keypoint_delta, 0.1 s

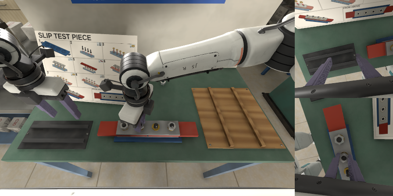R -28 440 210, 0 100 0, 38 0 93, 26. L -292 396 230, 0 100 0, 100 0 -8, 80. Base. Head 0 53. Camera 1310, 0 80 61, 100 0 0

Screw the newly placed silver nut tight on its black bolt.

R500500500509500524491500476 L500500500
